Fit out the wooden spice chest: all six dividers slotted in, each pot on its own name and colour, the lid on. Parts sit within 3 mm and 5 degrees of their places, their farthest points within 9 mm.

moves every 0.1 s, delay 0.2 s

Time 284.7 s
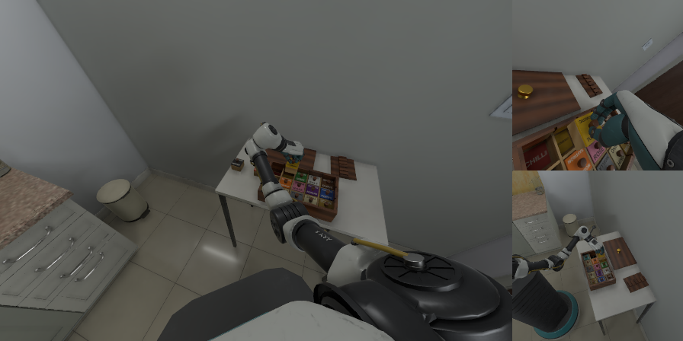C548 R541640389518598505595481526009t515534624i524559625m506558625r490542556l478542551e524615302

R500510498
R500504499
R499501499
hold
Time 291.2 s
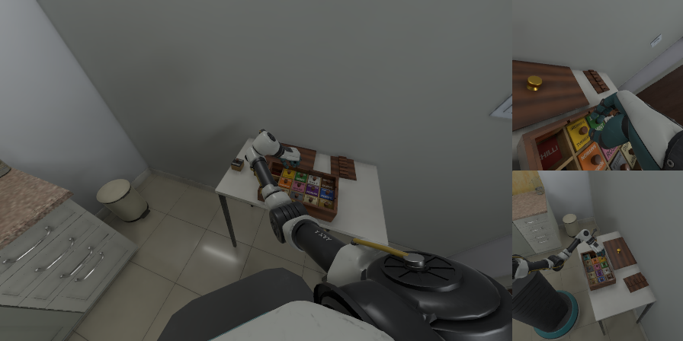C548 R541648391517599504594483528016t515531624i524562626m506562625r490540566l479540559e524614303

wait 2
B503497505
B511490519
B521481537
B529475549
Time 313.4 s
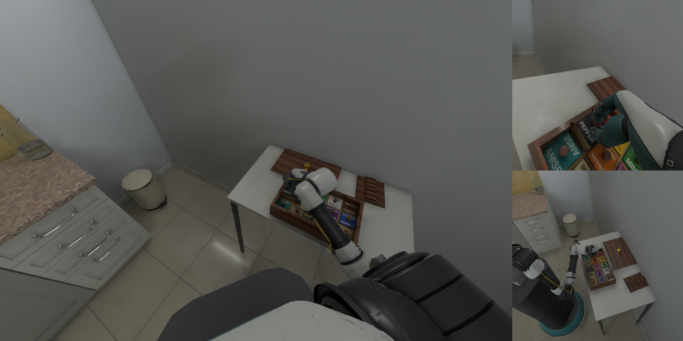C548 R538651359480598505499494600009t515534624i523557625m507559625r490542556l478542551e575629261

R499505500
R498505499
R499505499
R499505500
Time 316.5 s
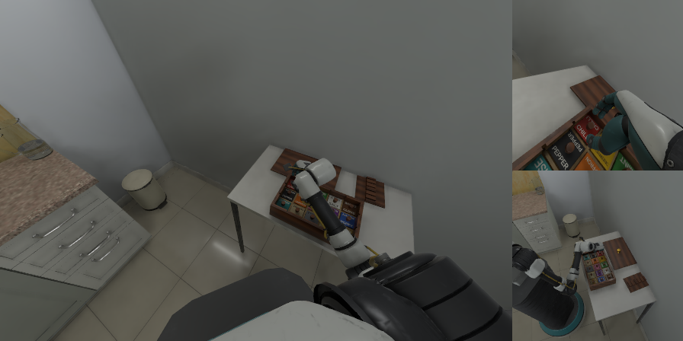C548 R547647375488599511515491598039t514520624i524574625m507574625r490540565l478539560e571627274

R528501547502515493500
R528506546502515493500
R527513546502515494500
R524521540502513494500
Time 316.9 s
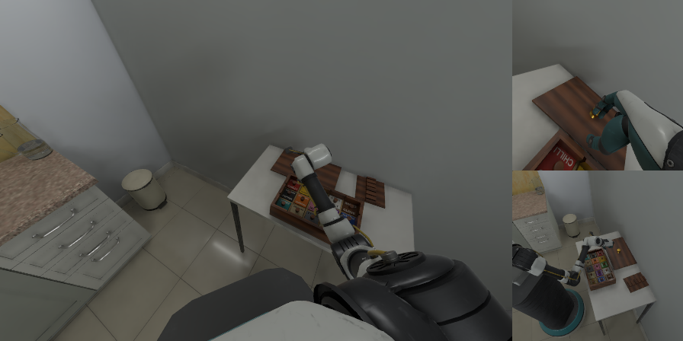C548 R559647394499599514534487593039t514520624i524574625m507574625r490540566l478539560e563624289

R518527531501510495500
R511528518501506496500
R504521508501503498500
R500513501
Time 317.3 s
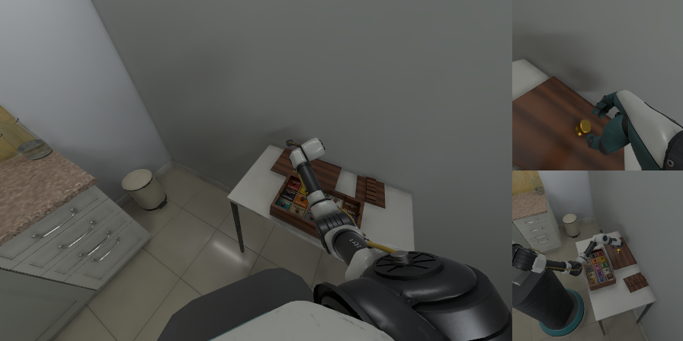C548 R569656408507599515547484587039t514520624i524574625m507574625r490540566l478539560e554618299

R499506499
hold
R500500499
hold
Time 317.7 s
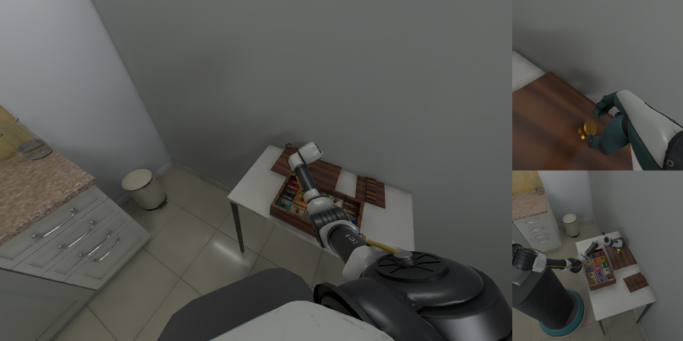C548 R569661410509598515549482586039t514520624i524574625m507574625r490540566l478539560e553618300

hold
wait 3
R500497497
hold
hold
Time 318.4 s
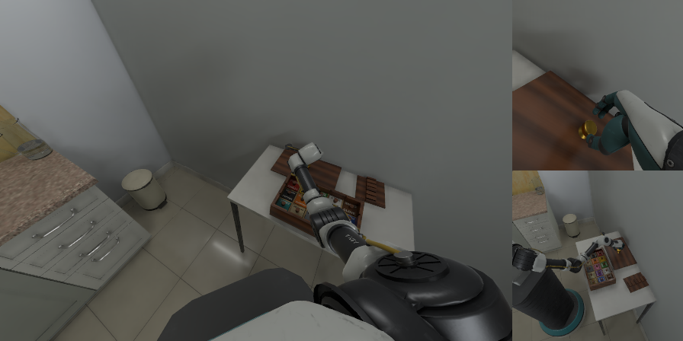C548 R569661410509598515549482586039t514520624i524574625m507574625r490540566l478539560e553618300

hold
R500504498
R500509498
R500512499
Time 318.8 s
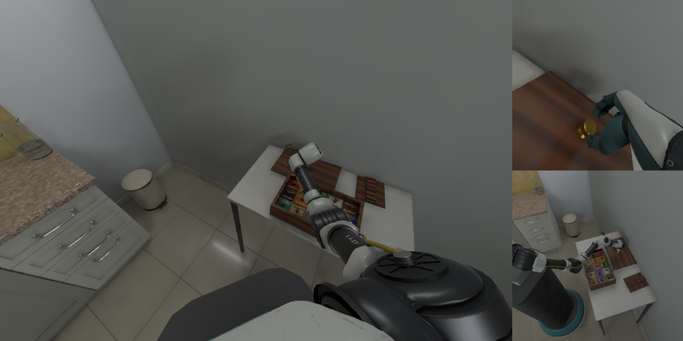C548 R570662409509598515549482586039t514520624i524574625m507574625r490540566l478539560e553618300

R499510499
R499506499
hold
hold
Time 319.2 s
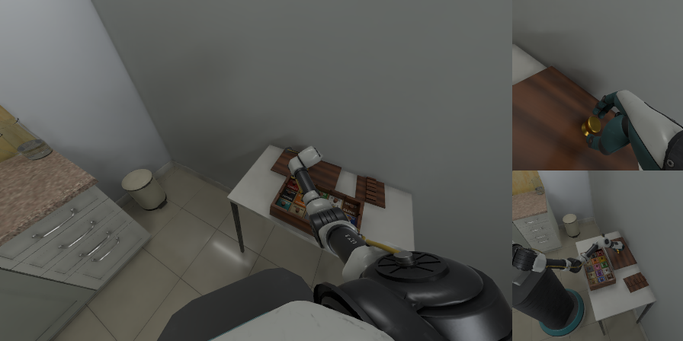C548 R570666409509598515549482586039t514520624i524574625m507574625r490540566l478539560e552618300

hold
R499498499t501504500i500496500m500495500
R499499499
Rt500504500i500496500m500495500
Rt500504500i500496500m500495500
Rt500499500i500496500m500495500
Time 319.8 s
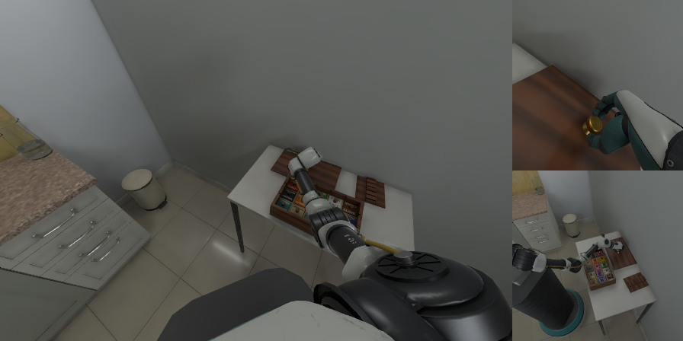C548 R570667409509598515549482586032t515523624i524570625m507569625r490540566l478539560e552618300

Rt500498500i500496500m499500500
Rt501506499i499498500m499497499
R500499498t502521495i499493498m499491496r500500498l501500498
Rt503528492i498490497m500488495r500500497
Rt502525493l501500497
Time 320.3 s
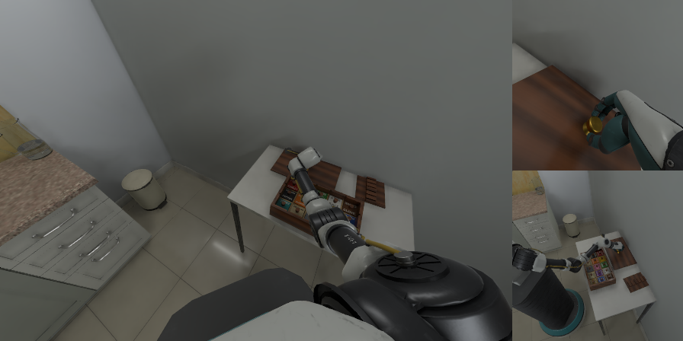C548 R570667409509598515549482586027t515524624i524567625m506566625r490540566l479539559e552618300

Ri498488496m500487495r500500497
Rr500500497l501500497
Rr500500497
Rr500500497l500500498
Rl502498502
hold
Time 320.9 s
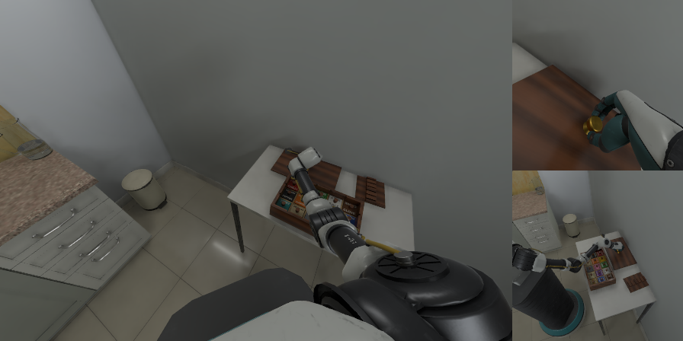C548 R570667409509598515549483586026t515526624i523567625m506566625r490540560l479539554e552618300

hold
Rl501498503
Rl501498502
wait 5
R499496499
R499493499
R499487499
R499478499
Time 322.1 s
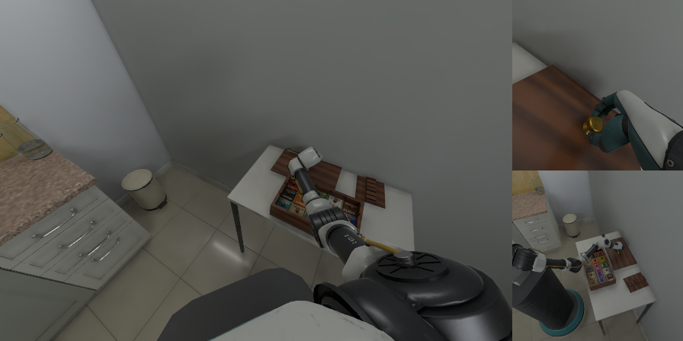C548 R570667409509599515549483586026t515525624i523567625m506566625r491540559l481535558e552618300

R499462498
R500450495
R499440485
R497444472
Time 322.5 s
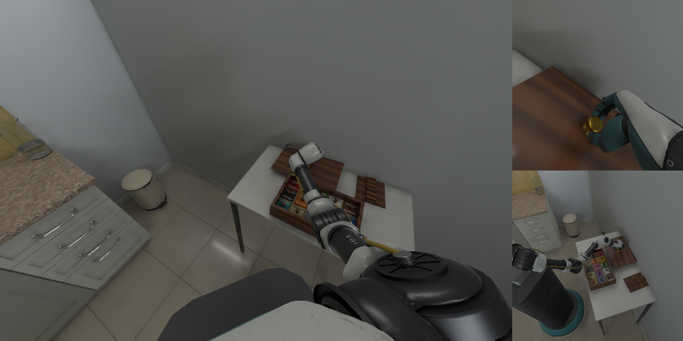C548 R570656408509598515549482586025t514525624i523566625m506565625r491540559l481535558e555618299

R496460456
R495479444
R495491437
R495496435
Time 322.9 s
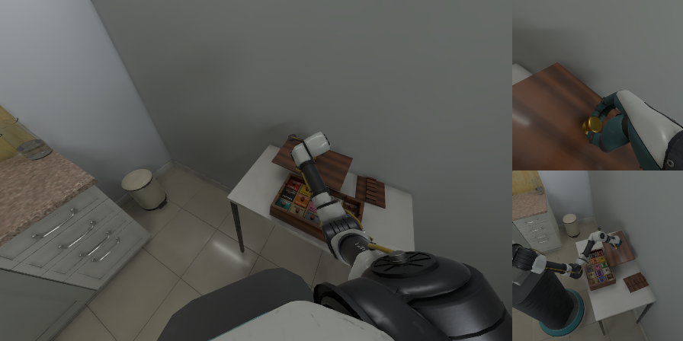C548 R569640394509598516548482586025t515526624i523566625m506565625r491540559l481535558e564623289

R495498436
R495499436
R494499436
R494500436
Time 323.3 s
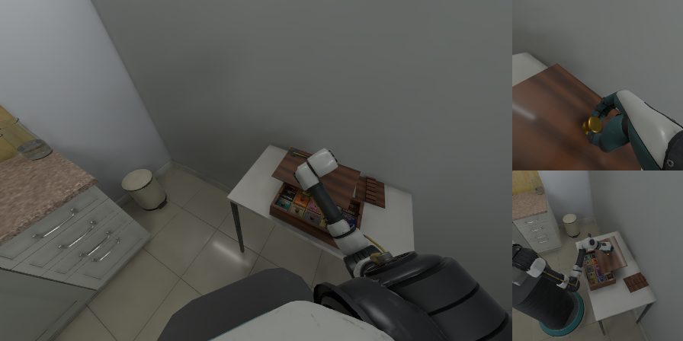C548 R567640370509598516548482586025t515526624i523566625m506565625r491540559l481535558e576626270

R495502443
R496504453
R497504468
R497504481
